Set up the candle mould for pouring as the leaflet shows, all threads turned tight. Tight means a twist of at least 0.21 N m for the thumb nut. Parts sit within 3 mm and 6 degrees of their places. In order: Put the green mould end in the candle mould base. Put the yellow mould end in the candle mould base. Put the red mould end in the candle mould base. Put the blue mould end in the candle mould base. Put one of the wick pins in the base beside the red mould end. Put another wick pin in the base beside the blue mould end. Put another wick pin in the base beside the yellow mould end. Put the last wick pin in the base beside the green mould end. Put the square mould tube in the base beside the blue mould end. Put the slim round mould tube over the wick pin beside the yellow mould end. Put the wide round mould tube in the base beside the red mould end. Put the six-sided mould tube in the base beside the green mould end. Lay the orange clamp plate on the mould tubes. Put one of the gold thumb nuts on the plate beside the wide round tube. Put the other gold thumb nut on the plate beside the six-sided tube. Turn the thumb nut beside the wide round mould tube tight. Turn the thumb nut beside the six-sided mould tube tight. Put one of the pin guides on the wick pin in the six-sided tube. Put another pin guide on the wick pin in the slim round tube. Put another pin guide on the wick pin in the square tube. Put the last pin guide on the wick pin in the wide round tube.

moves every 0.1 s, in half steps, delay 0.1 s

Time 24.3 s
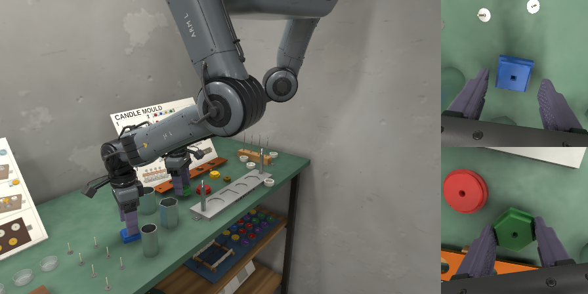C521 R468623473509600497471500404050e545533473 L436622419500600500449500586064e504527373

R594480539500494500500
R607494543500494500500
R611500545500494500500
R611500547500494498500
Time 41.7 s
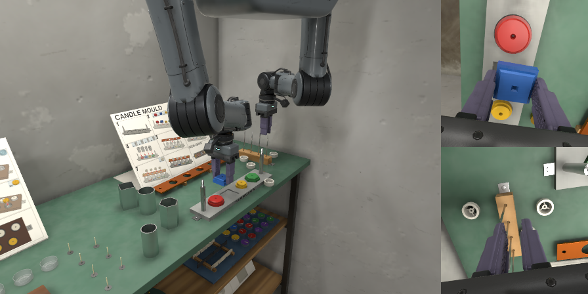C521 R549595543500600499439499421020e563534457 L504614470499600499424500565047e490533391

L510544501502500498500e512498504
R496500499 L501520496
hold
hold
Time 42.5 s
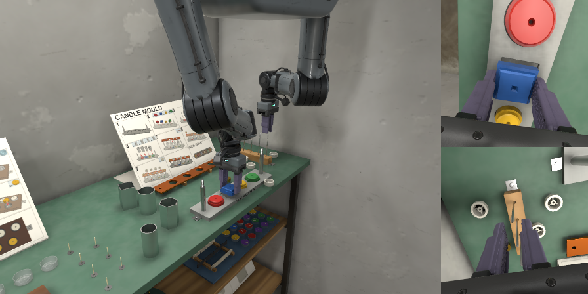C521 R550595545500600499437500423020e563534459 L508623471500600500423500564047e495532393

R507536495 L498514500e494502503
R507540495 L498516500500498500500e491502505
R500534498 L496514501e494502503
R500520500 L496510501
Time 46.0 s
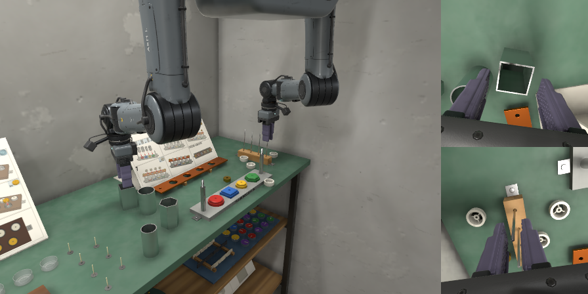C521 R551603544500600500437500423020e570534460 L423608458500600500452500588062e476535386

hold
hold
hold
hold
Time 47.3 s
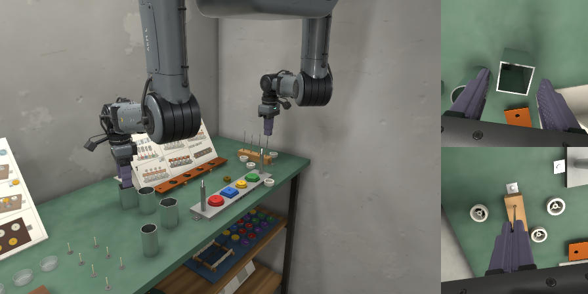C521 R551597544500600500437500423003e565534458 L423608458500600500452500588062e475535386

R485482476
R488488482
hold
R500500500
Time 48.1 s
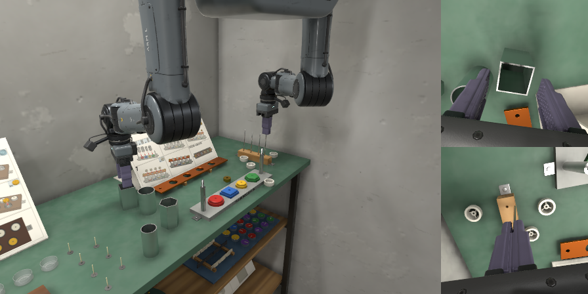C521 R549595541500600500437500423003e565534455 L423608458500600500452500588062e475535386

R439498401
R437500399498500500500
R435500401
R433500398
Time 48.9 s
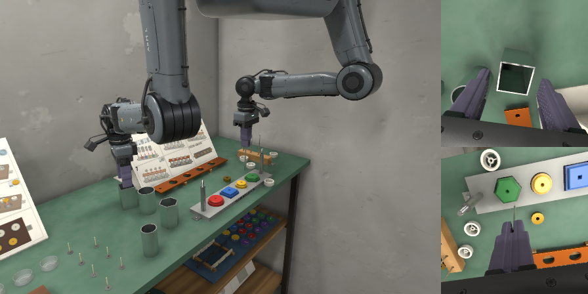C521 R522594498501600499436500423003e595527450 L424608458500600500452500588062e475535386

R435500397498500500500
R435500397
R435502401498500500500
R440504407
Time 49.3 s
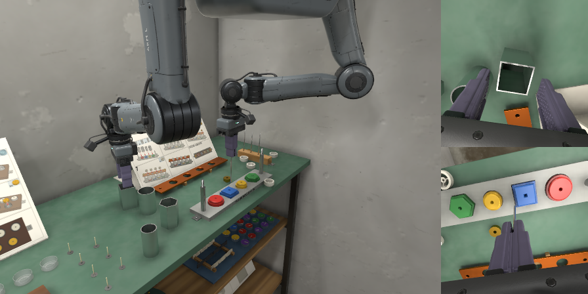C521 R507594475502600499436500423003e595530466 L423608458500600500452500588062e475535386

R451504425
R466506449
R483504474
hold
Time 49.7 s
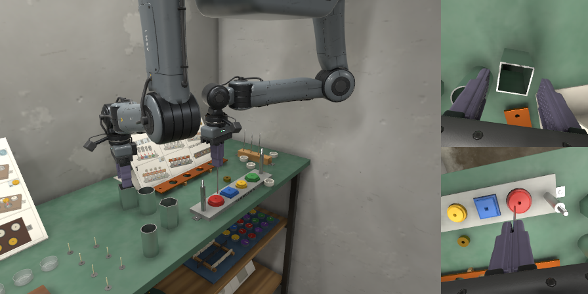C521 R497595459502600498436500423003e585533471 L423608458500600500452500588062e475535386

hold
hold
R500514502
R500528502
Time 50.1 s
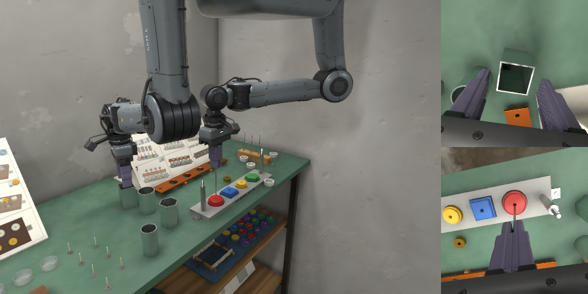C521 R496595457502600498436500423003e584533471 L423608458500600500452500588062e475535386

R500532502
R500528502
R500516500
hold
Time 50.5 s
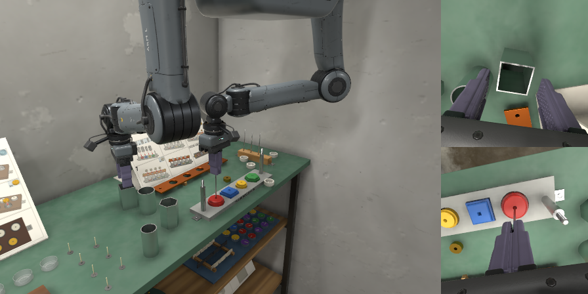C521 R496601458502600498436500423003e583534473 L423608458500600500452500588062e475535386

R500502500
hold
R500500500
hold
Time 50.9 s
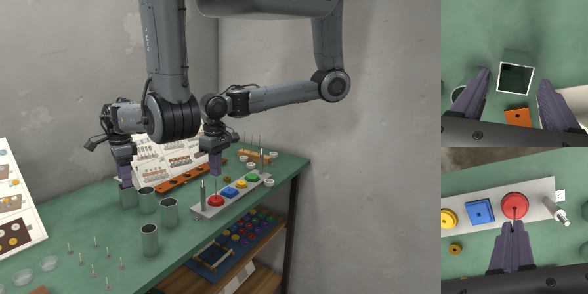C521 R496602458502600498436500423003e583534473 L423608458500600500452500588062e475535386

hold
hold
R500500500500500500514
hold
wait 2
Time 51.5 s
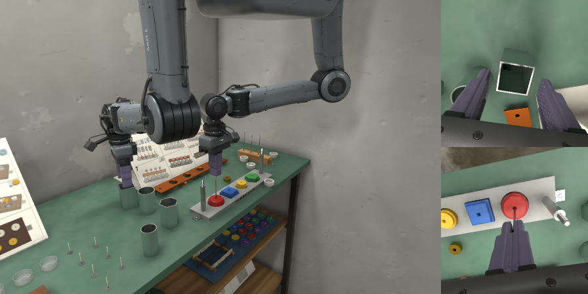C521 R496602458502600498436500423003e583534473 L423608458500600500452500588062e475535386

hold
hold
R500498500
R500482500
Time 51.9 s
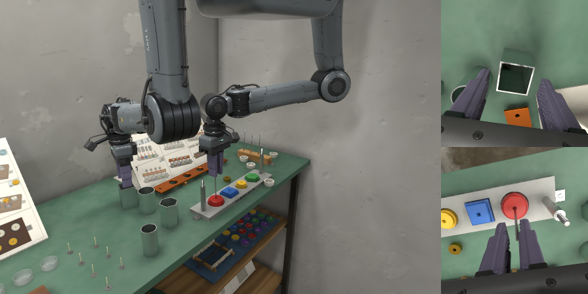C521 R496602458502600498436500423017e583534473 L423608458500600500452500588062e475535386

R500464500500500500504
R508462515
R517470539500504500500
R533484567500510498500
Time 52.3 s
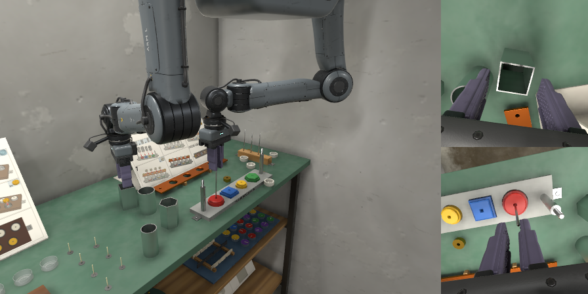C521 R497596459502600498436499423017e585533471 L423608458500600500452500588062e475535386

R544494591502514500500
R553498604502516500500
R554500608502516500500
R550500608502518500500
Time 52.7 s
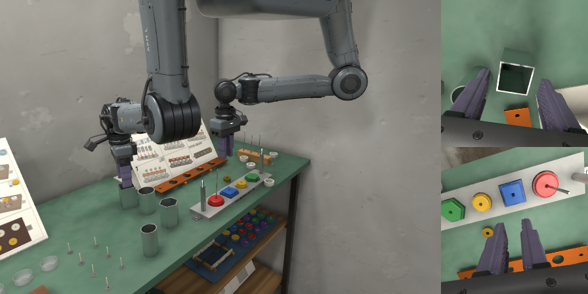C521 R506593478502600498429500429021e594530464 L423608458500600500452500588062e476535386

R550500610502520500500
R552500610502520500500
R554500610502520500500
R552500610502520500500
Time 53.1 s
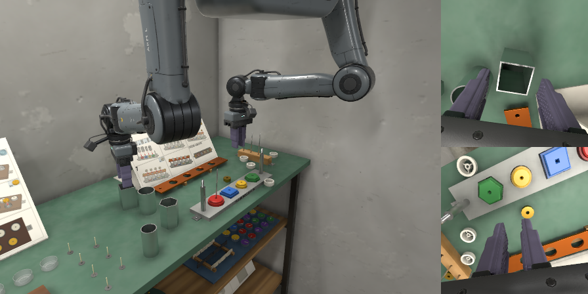C521 R518593501501600498420500440021e591529451 L423608458500600500452500588062e476535386

R550500610502518500500
R550500610502518500500
R550498612502518500500
R550498610502518500500
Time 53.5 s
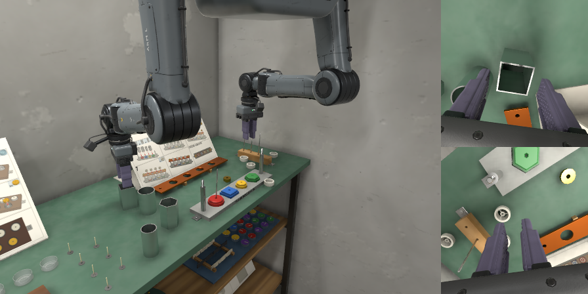C521 R530594525500600499412500452021e576532449 L423608458500600500452500588062e475535386

R548500607502516500500
R537502588502512500500
R526504562502508500500
R514504534
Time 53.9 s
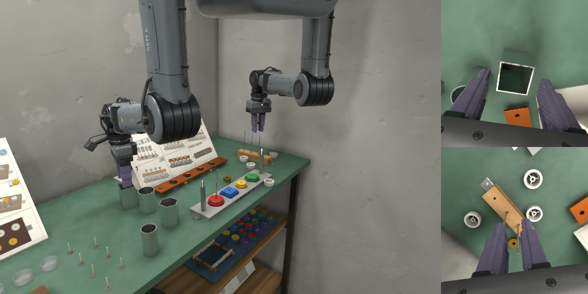C521 R541594547500600499407499463021e566535461 L423608458500600500452500588062e475535386

hold
hold
hold
R500520498
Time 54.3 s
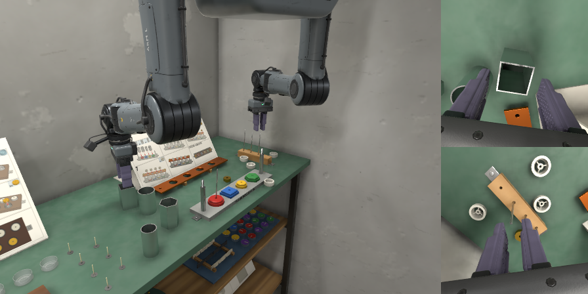C521 R543594551500600500407500464021e565535464 L423608458500600500452500588062e475535386

R502540498500502498500
R502544498
R500534500
R498518500
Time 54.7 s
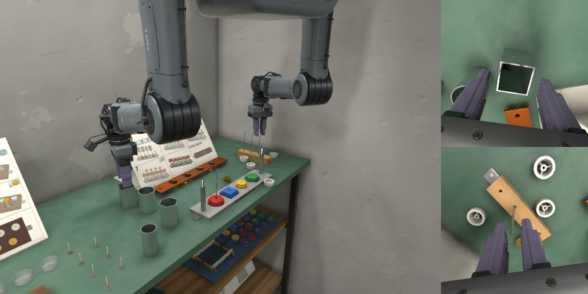C521 R543601551501600500406501465021e568535465 L423608458500600500452500588062e475535386

hold
R500500500
hold
R500500500500500500480
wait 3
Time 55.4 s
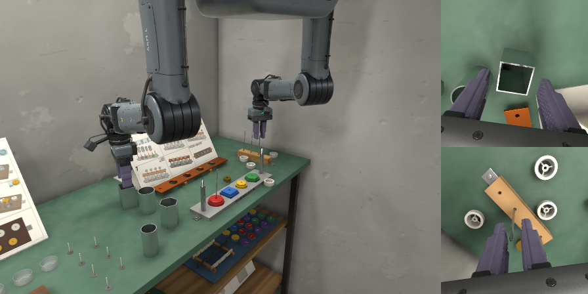C521 R543603551501600500406501465021e568535466 L423608458500600500452500588062e475535386

hold
hold
R500496500
R500478500
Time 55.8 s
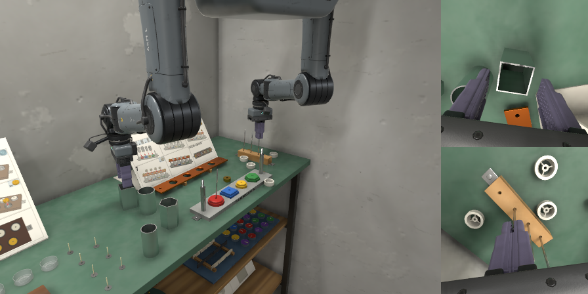C521 R543603551501600500406501465003e568535466 L423608458500600500452500588062e475535386

R498460498
R494460487
R488472470
R474484440
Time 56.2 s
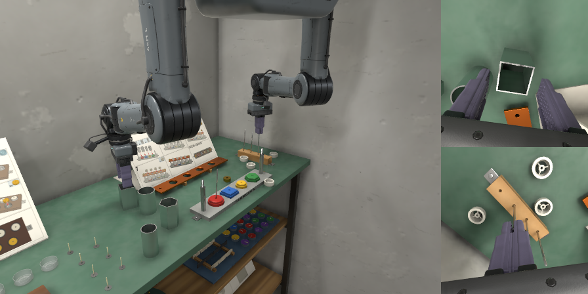C521 R542597550501600500406501465003e567535463 L423608458500600500452500588062e475535386

R461492412
R455498397
R453500395
R452500393498500502500
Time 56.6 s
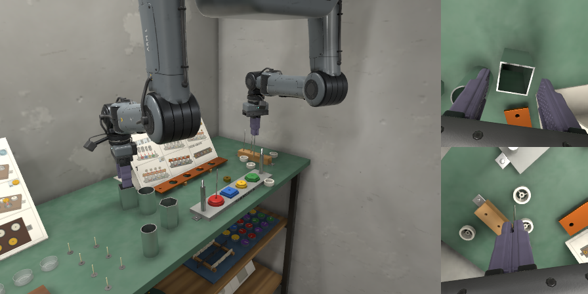C521 R535594533501600500406501465003e575533452 L423608458500600500452500588062e475535386

R452500391
R450500392
R452500393498500500500
R452500393
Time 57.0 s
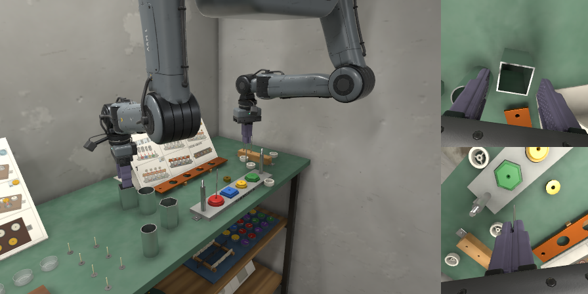C521 R524594509501600500406501465003e590528449 L423608458500600500452500588062e475535386

R450500392
R449502394
R455504401498500500500
R464506423
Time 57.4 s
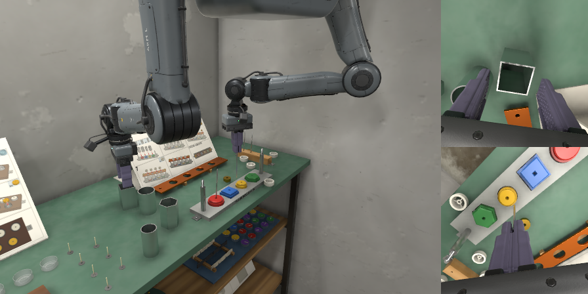C521 R513594484501600499406501465003e600528463 L423608458500600500452500588062e475535386

R473506448
R487504476
hold
R500500500
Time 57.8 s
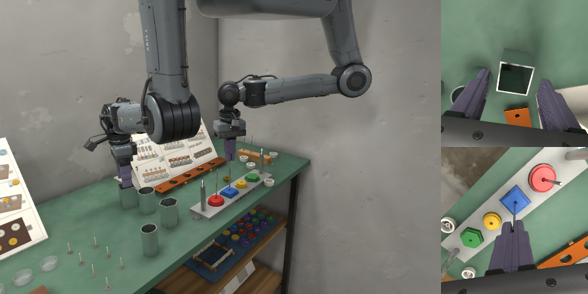C521 R508595472501600499406501465003e597529470 L423608458500600500452500588062e475535386

hold
R498502502
R500514500500498500500
R500526498
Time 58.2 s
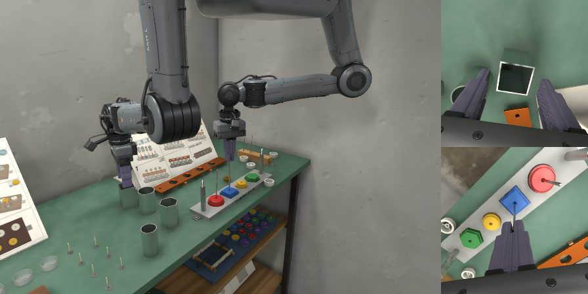C521 R507596472501600498406500465003e597529470 L423608458500600500452500588062e475535386

R500530498
R500526500
R500516502
hold
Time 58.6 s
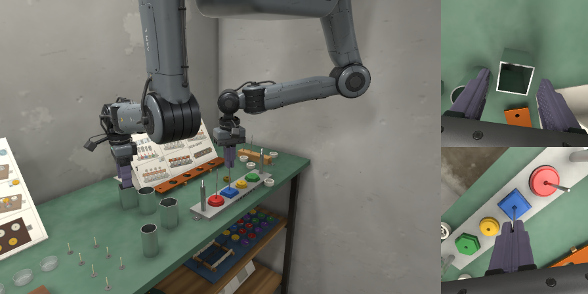C521 R508602471501600498407501464003e596530470 L423608458500600500452500588062e475535386

R500502500500500502500
hold
hold
R500502500500500500514
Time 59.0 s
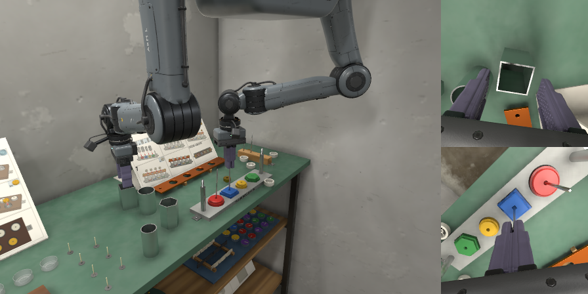C521 R508602471501600498407500464003e596530469 L423608458500600500452500588062e475535386

hold
hold
hold
R500496502
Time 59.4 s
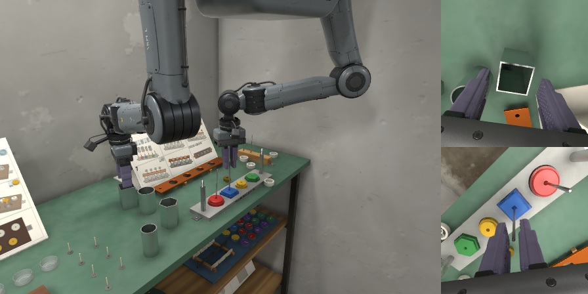C521 R507602471501600498407500464017e596530469 L423608458500600500452500588062e475535386

R500478502
R502462502
R506464517
R511476538500500500504
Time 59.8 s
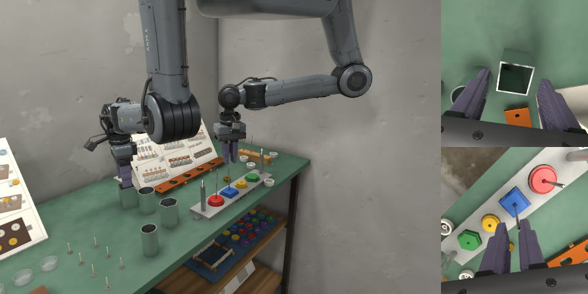C521 R508596472500600498407500464017e597529469 L423608458500600500452500588062e475535386

R519486569
R528492596
R534496611e475500432
R537498616502500500500e457504442
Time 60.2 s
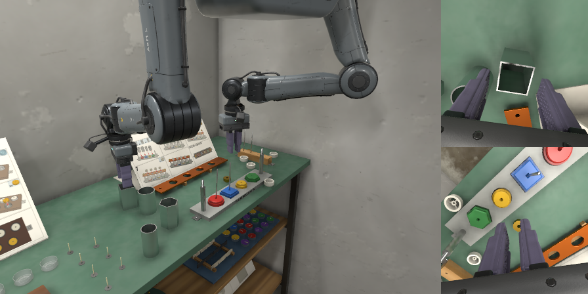C521 R513593489500600498407500464021e597528460 L423608458500600500452500588062e476535386

R537500616e445510460
R537500618e434516483
R535500618e429518505
R535500618e432518525
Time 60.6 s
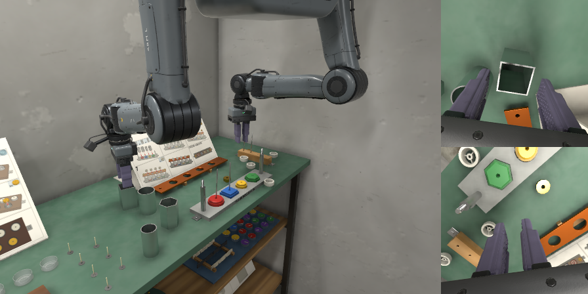C521 R521594515500600498407499464021e585530450 L423608458500600500452500588062e476535386

R535498620504500501500e438518544
R535498620e444518559
R535500618
R532502609
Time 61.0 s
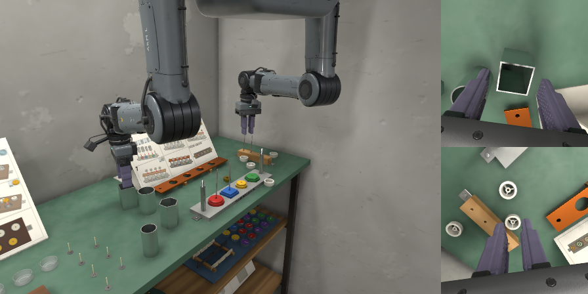C521 R530594540500600499407499464021e570534458 L423608458500600500452500588062e475535386

R525502586
R518504561
R510504530
hold
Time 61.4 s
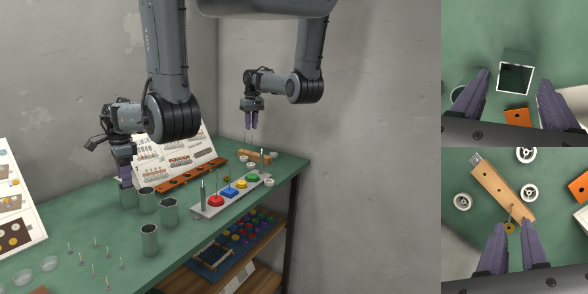C521 R535594557500600499407499464021e563535471 L423608458500600500452500588062e475535386

R500500500
hold
R500502502
R500520500
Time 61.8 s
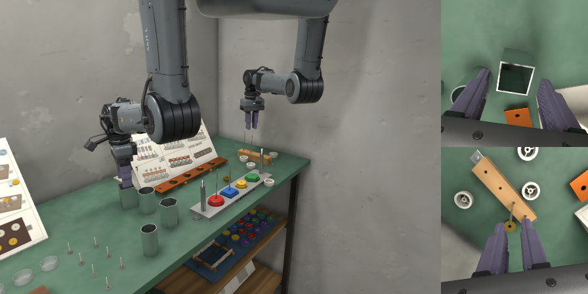C521 R535594558500600500407500464021e563535472 L423608458500600500452500588062e475535386

R502538498
R502542498
R500534500
R500518500
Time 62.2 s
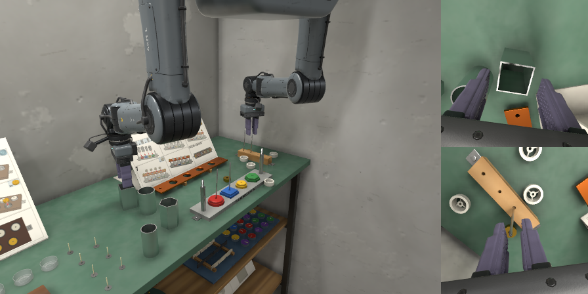C521 R535602557500600500407500464021e565535473 L423608458500600500452500588062e475535386

hold
hold
hold
R500500500502500500480
hold
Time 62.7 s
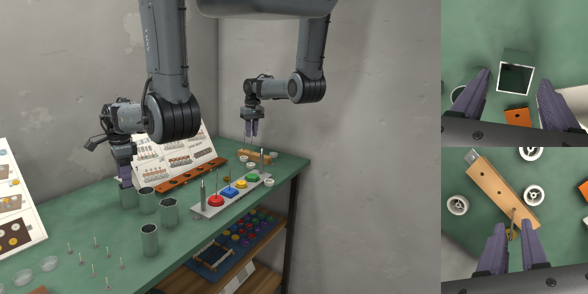C521 R535603557500600500407500464021e566535474 L423608458500600500452500588062e475535386

hold
hold
hold
hold
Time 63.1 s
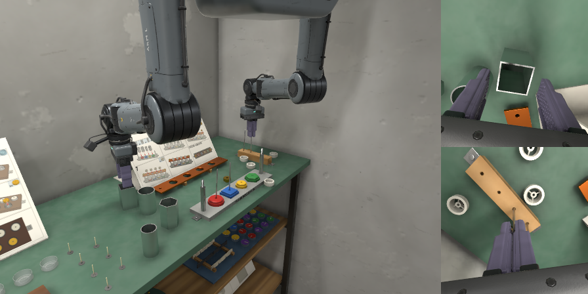C521 R535603557500600501407500464003e566535473 L423608458500600500452500588062e475535386

R500496500
R500478500
R498460498
R496462487
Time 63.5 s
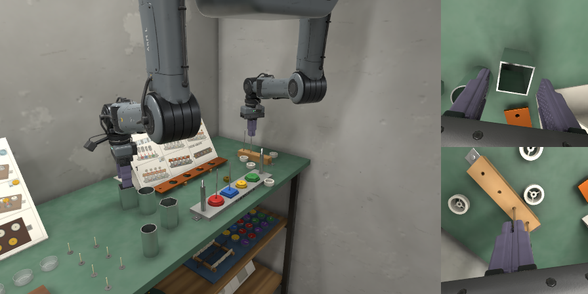C521 R535601557500600501407500464003e566535473 L423608458500600500452500588062e475535386

R492472469498500500500
R486484436
R480492409
R476498390
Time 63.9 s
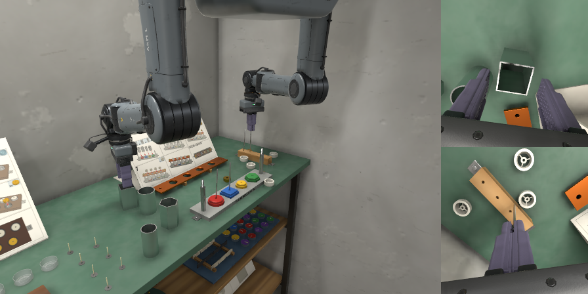C521 R533594550500600500407500464003e566535466 L423608458500600500452500588062e475535386

R475498386
R473500383498500500500
R473500383
R473500385498500500500
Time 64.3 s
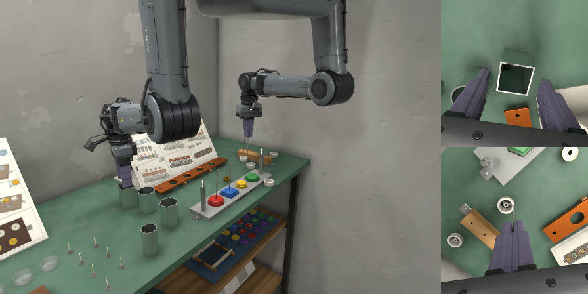C521 R528594525500600500406500465003e578532451 L423608458500600500452500588062e475535386

R475502386
R475502388
R474502394
R479506414498500500500
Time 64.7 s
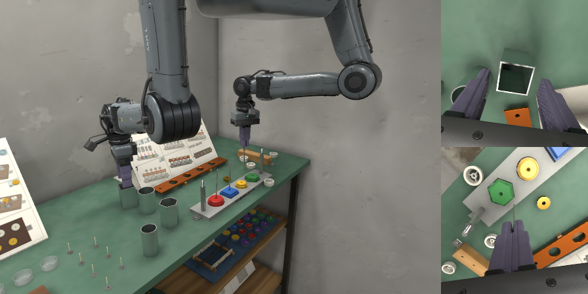C521 R522594499501600500406501465003e597527451 L423608458500600500452500588062e475535386

R485506444
R492504473
hold
hold
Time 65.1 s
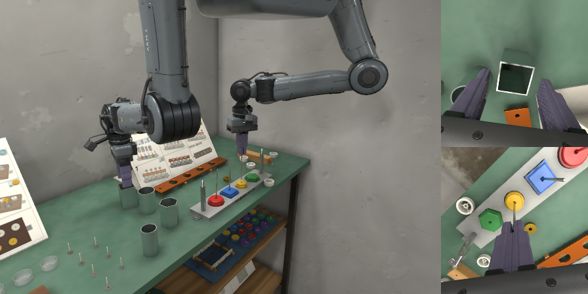C521 R519595485501600499406501465003e603525459 L423608458500600500452500588062e475535386

hold
hold
R500514502
R502528502
